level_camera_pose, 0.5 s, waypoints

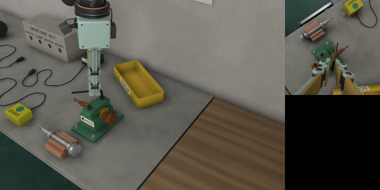R -144 543 717, -7 100 -2, -22 0 98, 14. Camera 1482, 1 62 78, 100 -1 0
R464636429493600498478500598014

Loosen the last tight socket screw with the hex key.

R464632429493600498478500598000
